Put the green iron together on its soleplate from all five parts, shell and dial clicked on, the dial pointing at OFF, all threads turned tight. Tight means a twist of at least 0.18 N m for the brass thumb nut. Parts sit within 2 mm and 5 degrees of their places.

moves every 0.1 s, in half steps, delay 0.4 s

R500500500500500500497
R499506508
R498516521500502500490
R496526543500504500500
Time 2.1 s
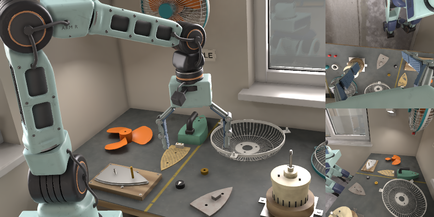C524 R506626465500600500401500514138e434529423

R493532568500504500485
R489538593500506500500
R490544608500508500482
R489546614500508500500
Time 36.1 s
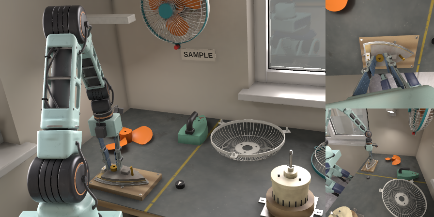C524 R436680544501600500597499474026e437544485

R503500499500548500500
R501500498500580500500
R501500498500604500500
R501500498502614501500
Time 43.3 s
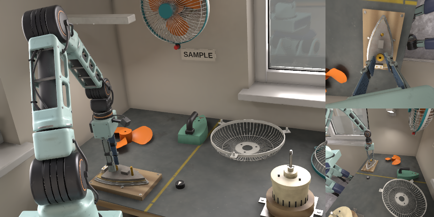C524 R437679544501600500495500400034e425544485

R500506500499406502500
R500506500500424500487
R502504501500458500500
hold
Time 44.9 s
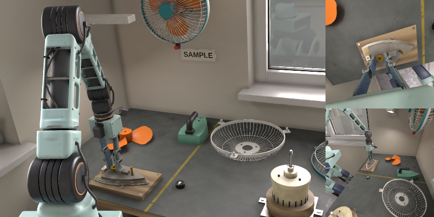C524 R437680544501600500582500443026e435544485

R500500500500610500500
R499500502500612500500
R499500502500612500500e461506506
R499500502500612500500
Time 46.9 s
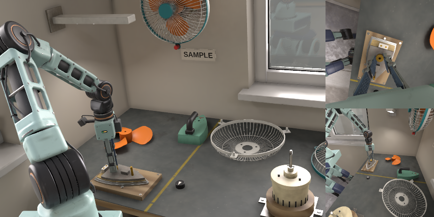C524 R437680544501600500506500600025e397554489

R502500501499612497500e459538505
R502500501501612498500
R500500500501614498500e462540504
R500500500501608498500
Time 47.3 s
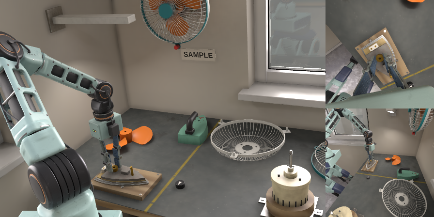C524 R437680544500600500571500570025e388560490

R500500500501596498500
R500500500500574500500
R500500500498544499500
hold
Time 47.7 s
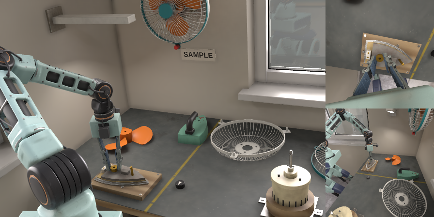C524 R437680544500600500599500484025e380567491

R500500500500502500500
hold
R500500500500500500510
R500500500500500500508
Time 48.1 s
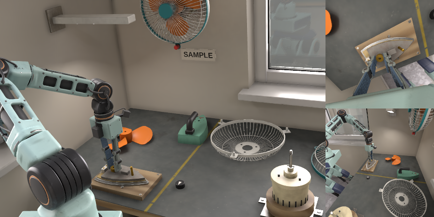C524 R437680544501600500576500435025e376572492

hold
hold
R500500500500494500500
R500498500500468500500e503494499
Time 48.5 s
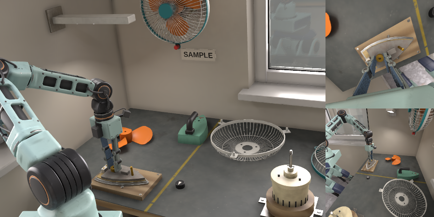C524 R437680544501600500575500434027e376572492

R500494500500436500500
R501492498500410500500
R500494500500392500500
R500498500500388500500e531466493
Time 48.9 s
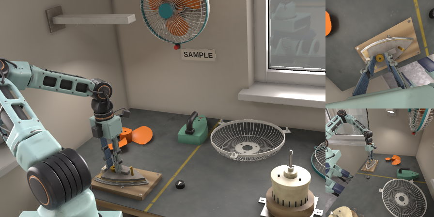C524 R437680544501600500578499437034e376572492

R500498500500386500500
R500500500500382500500
R500500500500384500500
R500500500500386500500e536472495
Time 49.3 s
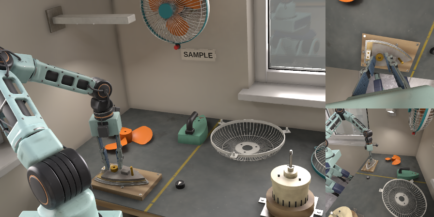C524 R437679544501600500600499491034e381566491

R500498500500384500500
R500500500500384500500
R500500500500384500500
R500500500498386499500
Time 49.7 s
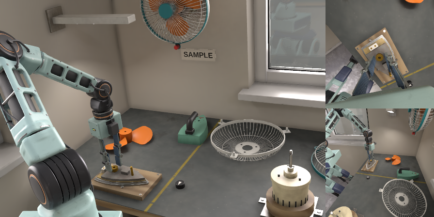C524 R437679544501600500563499577034e389558489

R500498500498384499500
R500500500500384500500e538482496
R502500501500384500500
R500500500500382500500
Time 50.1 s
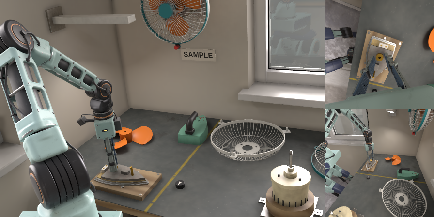C524 R437679544501600501482500598034e398552488

R500500500500386500500
R501500498498384499500
R500500500498384499500
R499498502500386500500e531492497
